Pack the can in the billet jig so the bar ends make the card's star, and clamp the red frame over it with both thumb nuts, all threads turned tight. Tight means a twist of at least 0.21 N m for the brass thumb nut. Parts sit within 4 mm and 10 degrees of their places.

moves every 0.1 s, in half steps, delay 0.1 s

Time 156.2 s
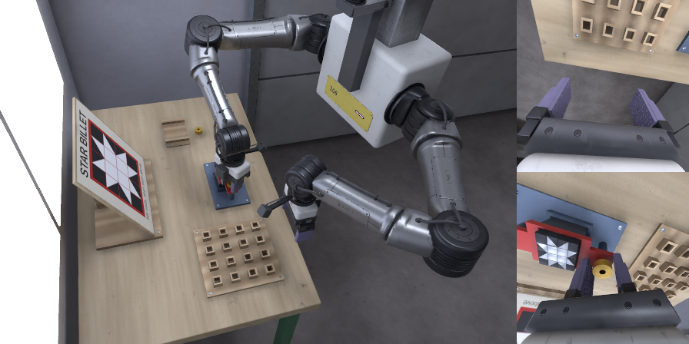C547 R500737453500600500578500437033e475661525 L542718408500600500473500596094e607663360

R500498500498414499500
R500500500498462499500
hold
hold
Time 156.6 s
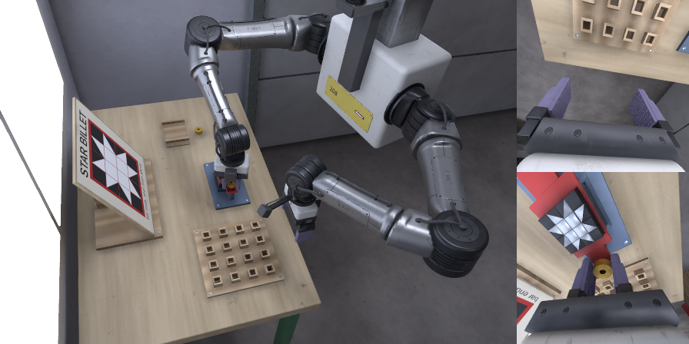C547 R500737453500600500600500493027e475661525 L542718408500600500473500596094e608663360

hold
R500500500500550500500e502494494
R500502500500600500500
R500502500500624500500
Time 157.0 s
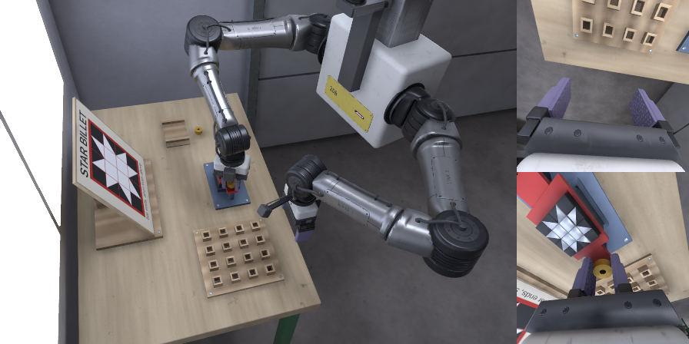C547 R500737453500600500592500461027e475660525 L542718408500600500473500596094e608663360

R500502500500626500500e502496494
R500502500500626500500
R500502500500626500500
R500502500500626500500e500500500
